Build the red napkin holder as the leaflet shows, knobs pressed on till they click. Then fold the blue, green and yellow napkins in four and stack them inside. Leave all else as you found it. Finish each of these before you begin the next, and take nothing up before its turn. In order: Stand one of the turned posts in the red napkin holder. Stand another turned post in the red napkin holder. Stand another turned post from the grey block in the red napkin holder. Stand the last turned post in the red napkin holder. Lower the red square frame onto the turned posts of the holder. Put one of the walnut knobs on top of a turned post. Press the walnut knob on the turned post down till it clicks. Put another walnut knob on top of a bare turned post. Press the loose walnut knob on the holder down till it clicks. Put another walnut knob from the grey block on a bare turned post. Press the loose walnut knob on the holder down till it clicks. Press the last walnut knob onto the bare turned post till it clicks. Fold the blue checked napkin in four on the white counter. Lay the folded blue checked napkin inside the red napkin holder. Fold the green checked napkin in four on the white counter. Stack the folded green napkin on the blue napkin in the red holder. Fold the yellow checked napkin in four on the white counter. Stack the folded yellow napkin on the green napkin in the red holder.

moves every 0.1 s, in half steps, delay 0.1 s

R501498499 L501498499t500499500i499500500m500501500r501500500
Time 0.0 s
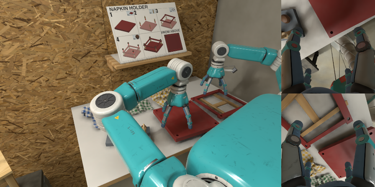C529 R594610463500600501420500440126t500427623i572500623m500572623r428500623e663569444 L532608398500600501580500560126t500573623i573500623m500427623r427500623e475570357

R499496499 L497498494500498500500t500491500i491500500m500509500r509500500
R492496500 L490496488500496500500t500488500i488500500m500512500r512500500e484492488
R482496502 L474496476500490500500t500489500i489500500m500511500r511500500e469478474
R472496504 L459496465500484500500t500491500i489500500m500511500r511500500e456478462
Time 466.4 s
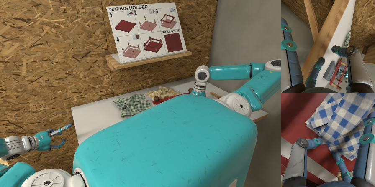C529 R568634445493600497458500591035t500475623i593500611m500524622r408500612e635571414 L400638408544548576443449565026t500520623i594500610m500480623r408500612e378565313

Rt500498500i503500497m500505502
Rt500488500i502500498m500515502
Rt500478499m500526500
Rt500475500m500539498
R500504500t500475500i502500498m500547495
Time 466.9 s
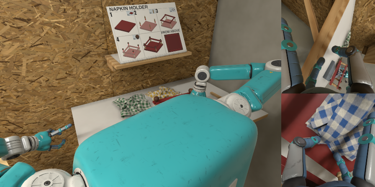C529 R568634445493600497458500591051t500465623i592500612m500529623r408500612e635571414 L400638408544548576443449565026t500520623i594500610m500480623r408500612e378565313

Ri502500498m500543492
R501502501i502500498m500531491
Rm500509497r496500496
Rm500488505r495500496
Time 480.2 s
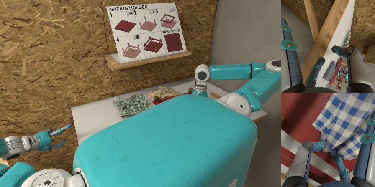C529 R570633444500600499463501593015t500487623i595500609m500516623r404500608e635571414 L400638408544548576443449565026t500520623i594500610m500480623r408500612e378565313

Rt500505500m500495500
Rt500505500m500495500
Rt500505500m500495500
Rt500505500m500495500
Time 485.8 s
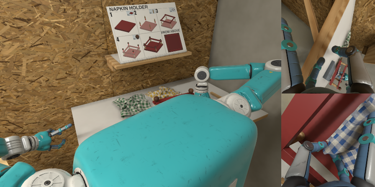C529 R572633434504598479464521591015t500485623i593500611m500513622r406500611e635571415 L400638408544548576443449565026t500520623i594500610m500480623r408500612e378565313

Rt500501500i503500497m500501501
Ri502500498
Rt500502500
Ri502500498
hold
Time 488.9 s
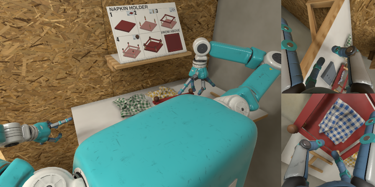C529 R562598439500600499469501595026t500480623i595500610m500519623r404500609e629562420 L400623405524561575449442563026t500520623i594500610m500480623r408500612e384544308

R468484508506506503500 L517464496491488530500
R466490507506506503500 L520468499493488529500e520468508
R465494506506506503500 L521472501493488529500e516478512
R466494507506506503500 L520474502491488530500e513482518
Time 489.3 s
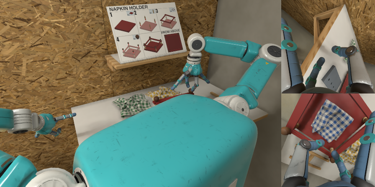C529 R555595441499600503473497596026t500480623i595500610m500519623r404500609e625557422 L403617404505568573455436563026t500520623i594500610m500480623r408500612e388537309

R468494508504506504500 L520474502491488530500e515486525
R465494509504506504500 L521474501490488529500e518484528
R463494507504506504500 L523474502488490525500e523482532
R462494509506506503500 L523476505487494520500
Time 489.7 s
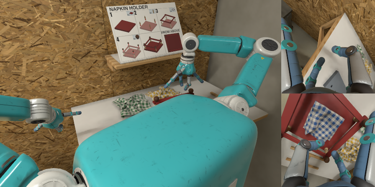C529 R547594443497600508478492597026t500480623i595500610m500519623r404500609e618549424 L407611405481572567464432564026t500520623i594500610m500480623r408500612e393532315

R458496510507508504500 L527480509482498513500
R454496512509508505500 L530484512479500505500
R450496513507508507500 L532486516474502498500
R447498513507508507500 L530488517471504493500
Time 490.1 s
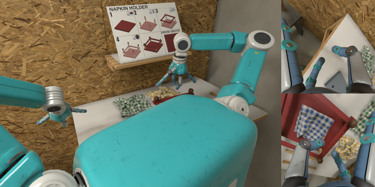C529 R537594446494599513484486598026t500480623i595500610m500519623r404500609e610543426 L413608407474579556469439573026t500520623i594500610m500480623r408500612e402525324

R452498513507508504500e459480512 L530488517473506491500
R459498512507508504500 L529490513477506492500
R472498507 L520494508484504494500
R483496504503502503500 L513494504490502496500
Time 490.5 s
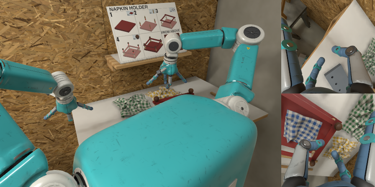C529 R527594448492598518490481598026t500480623i595500610m500519623r404500609e603539428 L419606409480589542469454583026t500520623i594500610m500480623r408500612e405525328

hold
hold
R501498499
hold
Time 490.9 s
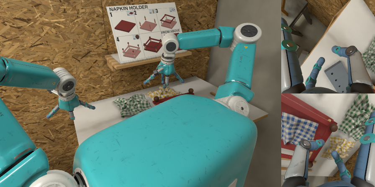C529 R525594449491598519491480598026t500480623i595500610m500519623r404500609e601538428 L420606410482591538469458585026t500520623i594500610m500480623r408500612e405526330

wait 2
B500500495
B500500482
L503498500 B500500463
R504496498 B500499449
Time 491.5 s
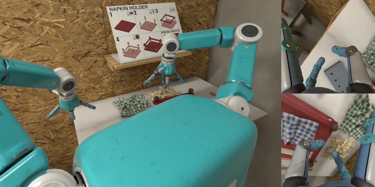C529 R527594449492598519493480598026t500480623i595500610m500519623r404500609e603538426 L421606412482591538470458586026t500520623i594500610m500480623r408500612e405526332

B500497446
R501498501 B500496451
L500498500 B500495465
R499498499 B500493484
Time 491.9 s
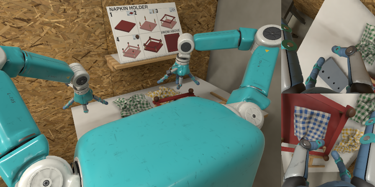C529 R546593445495598520509480598026t500480623i595500610m500519623r404500609e617539410 L435606425489591541485458589026t500520623i594500610m500480623r408500612e406526350

R496498499 L499498499
hold
hold
hold
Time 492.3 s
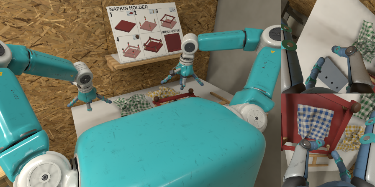C529 R547594444495598520510480597026t500480623i595500610m500519623r404500609e617538409 L436606426489591541486458590026t500520623i594500610m500480623r408500612e406526351

hold
hold
hold
B500500500
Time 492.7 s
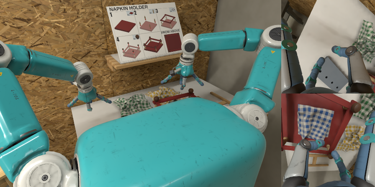C529 R547594444495598520510480597026t500480623i595500610m500519623r404500609e617538409 L436606426489591541486458590026t500520623i594500610m500480623r408500612e406526351

R504496501
R507492504501502501500
R513490507504506501500
R520488510504508501500
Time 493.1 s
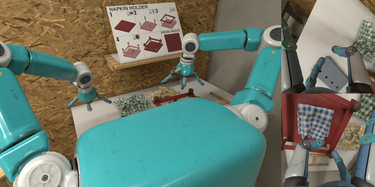C529 R547593445495598521511480597026t500480623i595500610m500519623r404500609e618539409 L436606426489591541486458590026t500520623i594500610m500480623r408500612e406526351

R525484515504508501500e516500485
R529482516506510503500e519500482
R533480517506512505500e523504481
R539480520506514505500e528510482
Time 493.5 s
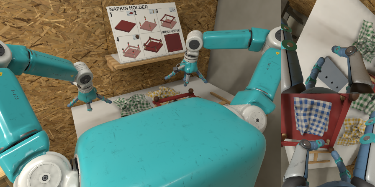C529 R552590448495597525517476596026t500480623i595500610m500519623r404500609e622539406 L437606426489591541486458590026t500520623i594500610m500480623r408500612e406526351

R542478520506514505500e528516485
R543480521506516505500e529518483
R546482521505516507500e531522485
R546484521505516510500e532526486
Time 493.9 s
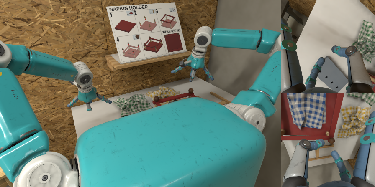C529 R561586453494595529529474592026t500480623i595500610m500519623r404500609e628542402 L437606426489591541486458590026t500520623i594500610m500480623r408500612e406526351

R545488519503516511500e532532489
R540494518500514511500e528536493
R538498518500512511500e525542499
R532502519500510511500e523546502
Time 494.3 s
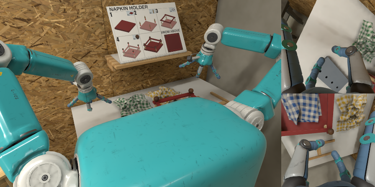C529 R572584458489594532543476587026t500480623i595500610m500519623r404500609e636552400 L437606426489591541486458590026t500520623i594500610m500480623r408500612e406526351

R525508517498510511500e519548509
R516512518495508512500e512548516
R502514518495504514500e505548524
R494520519495500512500e500550530
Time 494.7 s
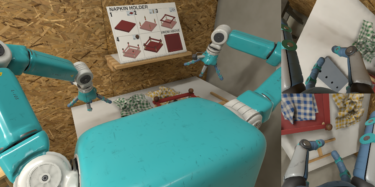C529 R576587462482593531550482585026t500480623i595500610m500519623r404500609e639562403 L437606426489591541486458590026t500520623i594500610m500480623r408500612e406526351

R484518518495498509500e493550537
R471516517493496507500e485544543
R462516514493492507500
R455514513494490503500
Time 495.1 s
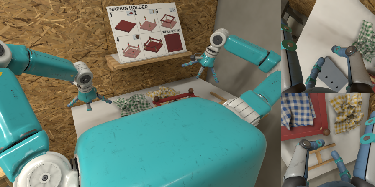C529 R571591466475593525549490587026t500480623i595500610m500519623r404500609e636571412 L437606426489591541486458590026t500520623i594500610m500480623r408500612e406525351

R448512512496488502500e467526548
R441508508497488500500e459512547
R438504505497486497500e458508546
R436498501498484496500e450506549
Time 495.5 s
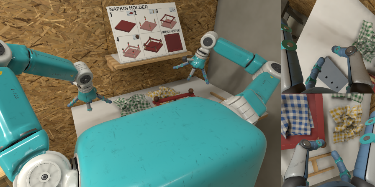C529 R559595468473594520541493591026t500480623i595500610m500519623r404500609e627575423 L437606426489591541486458590026t500520623i594500610m500480623r408500612e406526351

R438494500501486493500e449492543
R439494495502486491500e451492539
R440490494502486491500e453486533
R446490494504486490500e454482529
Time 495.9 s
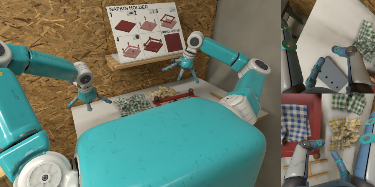C529 R546594468476596517530491595026t500480623i595500610m500519623r404500609e616573431 L436606426489591541486458590026t500520623i594500610m500480623r408500612e406526351

R450488492507488490500e456478524
R454486491507488490500e456476522
R460486490507490490500e460476517
R466486493507492490500e461482516
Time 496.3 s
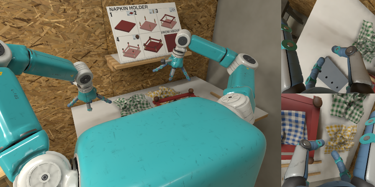C529 R535592467482597519520485597026t500480623i595500610m500519623r404500609e607568436 L437606426489591541486458590026t500520623i594500610m500480623r408500612e406526351

R471486493505492491500e468482511
R477488492504494493500e478482507
R481490494505496494500e482486505
R486492495504496496500e486490503
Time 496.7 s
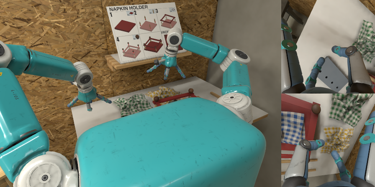C529 R529590466487597521515481597026t500480623i595500610m500519623r404500609e601565438 L436606426489591541486458590026t500520623i594500610m500480623r408500612e406526351

R493494496
R497494497501500499500
hold
hold
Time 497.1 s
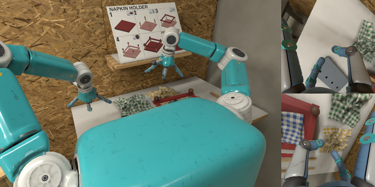C529 R527589465489597523513478597026t500480623i595500610m500519623r404500609e599564438 L437606426489591541486458590026t500520623i594500610m500480623r408500612e406526351

hold
L503498500
R501498499 L506500505499502501500
L516504515499508504500e502518524
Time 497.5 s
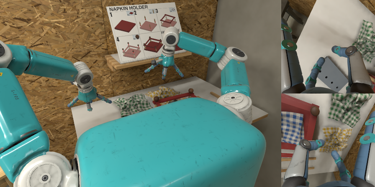C529 R527589465489597523513478597026t500480623i595500610m500519623r404500609e599564438 L437606427489591541487458590026t500520623i594500610m500480623r408500612e407526352

L528510529498512509500e503534541
L541516541498514509500e506548555
L553522546496516507500e510564563
L560526547495518506500e513578566
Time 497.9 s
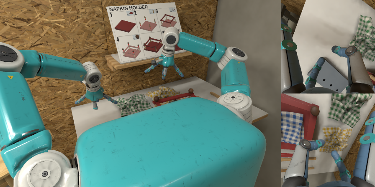C529 R527589465489597523513478597026t500480623i595500610m500519623r404500609e599563438 L444609434488591540497460591026t500520623i594500610m500480623r408500612e407532359

L563530544493516502500e517590567
L561532540491512498500e517598562
L555534532488508495500e516606553
L545534522487504493500e519600542
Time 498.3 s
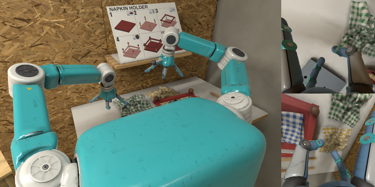C529 R527589465489597523513478597026t500480623i595500610m500519623r404500609e599563438 L458618444492594533507467594026t500520623i594500610m500480623r408500612e412557376

L533534514487500491500e520588532
Re500500500 L523530508487498491500e515576519
L514524502488498492500e510562512
L508514500494498495500e507534507
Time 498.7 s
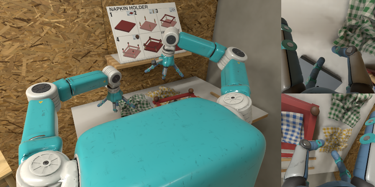C529 R527589465489597523513478597026t500480623i595500610m500519623r404500609e599564438 L463624446498597524505476597026t500520623i594500610m500480623r408500612e414571380

Le501516501
L501498499500500500500
hold
L501496499
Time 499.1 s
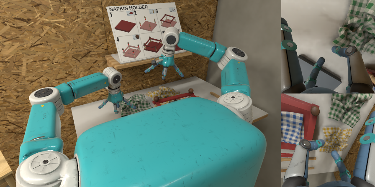C529 R527589465489597523513478597026t500480623i595500610m500519623r404500609e599563438 L464626446499597522504478597026t500520623i594500610m500480623r408500612e415576381

Rt500502500i501500499m500498500 Lt500498500i502500498m500501500
R499504499t500504498m500494497 L501498499t500495498m500506498r496500497
R499516501t500501500m500499500 L501500501t500499500m500501500
R495536506499502501500i503500497 L506504505499502501500t500494497i502500498m500509496
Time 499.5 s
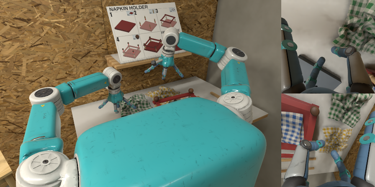C529 R527590466489597523513478597020t500483622i594500610m500517622r404500609e599564439 L464626446499597522504478597021t500517622i594500611m500483622r407500611e416576381

R491554510t500499501i503500497m500502501 L509508508t500501501m500499501r498500498
R488566513497502500500 L510512509499502501500t500496498i502500498m500506497
R486572512497504500500 L507514510497502500500t500503501m500496502
R482574513497504500500i502500498 L509514511496502502500t500502501
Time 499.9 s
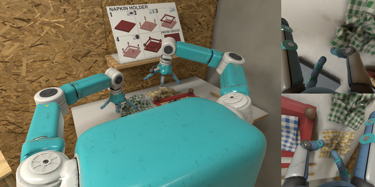C529 R524605469489597522515480597023t500482623i594500610m500518623r404500609e598571440 L466629449499598521506480598015t500515621i593500611m500486621r404500609e419577383

R478572515497504500500 L510514509496502502500i502500498
R477570517497504500500 L510516512494502500500
R474570517497504500500 L508518512494502500500
R472570515494502497500 L510520512494502500500i502500498
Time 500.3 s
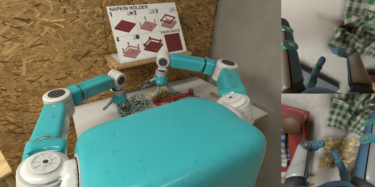C529 R520619472490597520517482597023t500482623i594500611m500518623r404500609e595577442 L468633451498599517507483598021t500518623i592500612m500483623r404500609e424579384

R469570513493502493500 L509520511493500499500
R468566511491502492500e447526511 L507520510493500499500i502500498
R469558510488502489500 L506522508491500498500i502500498
R476544505488500492500 L505520507491500498500
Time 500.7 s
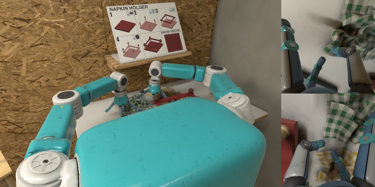C529 R512637475497599512518489598023t500482623i594500611m500518623r404500609e582586444 L470639454499599510508490599022t500518623i591500613m500482623r404500609e433583386

R485536502488500495500 L503516503493500499500i503500497
R493524502490500496500 L503510500
R497512500494500497500 L501504499499500499500
L500500500
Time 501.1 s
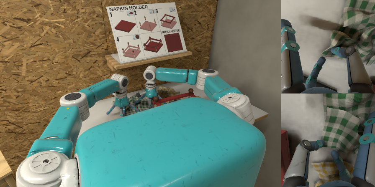C529 R510643476500600505518495598023t500482623i594500611m500518623r404500609e577589445 L470642455500600507508493599022t500518623i590500614m500482623r404500609e436585387

R500498497
hold
hold
R500500500 L501500499
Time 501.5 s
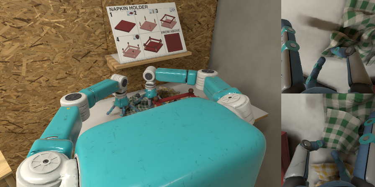C529 R510643476500600505518495598023t500482623i594500611m500518623r404500609e577589445 L470642455501600507508493599022t500518623i590500614m500482623r404500609e436585387

R499508501 L500506500
R497512500 L500512500
R499510499 L500510500
R499506499
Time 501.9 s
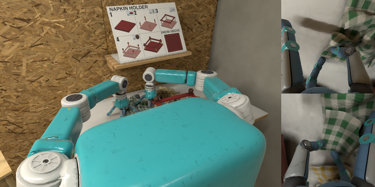C529 R509645476500600505518495598022t500483623i594500611m500518623r404500609e576590445 L470644455501600507508493599022t500518623i590500614m500483623r404500609e437586387

R500506500 L499502499
Lm500499501
L500502500
Rt500497502
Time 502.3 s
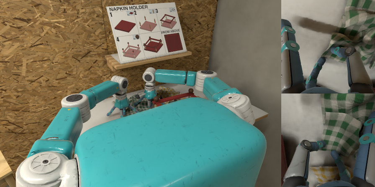C529 R509645476500600505518495598021t500484622i594500611m500518623r404500609e576591445 L470644455501600507508493599021t500518623i590500614m500483622r404500609e437586387

hold
Lm500498502
Rt500502501m500496500 Lt500495500i506500494m500503501
Rt500503501
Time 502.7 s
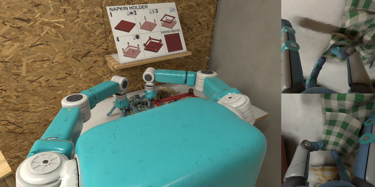C529 R509645476500600505518495598020t500484622i594500611m500518623r404500609e576591445 L470644455501600507508493599021t500518623i590500614m500483623r404500609e437586387

Rt500503501 L500504500t500495500m500504500
R503504500t500503501m500496500 Lt500495500m500504500
Rt500503501m500496500 Lt500495500m500504500
Rt500503501m500496500 Lt500495500
